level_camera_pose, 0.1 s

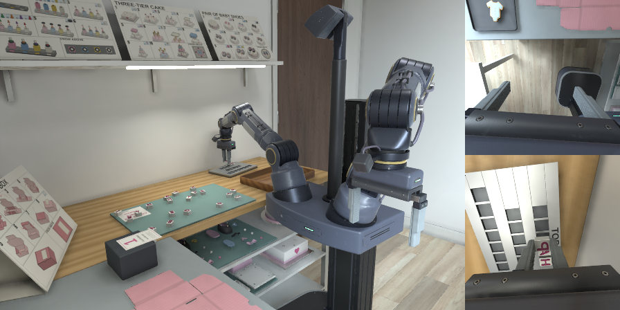R -52 482 1863, 0 100 0, -75 0 66, 25. L 274 287 564, 0 100 0, -56 0 83, 110. Base. Camera 1339, -1 23 97, 100 4 0
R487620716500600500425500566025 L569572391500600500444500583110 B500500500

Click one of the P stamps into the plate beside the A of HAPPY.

R487621716500600501425500566000
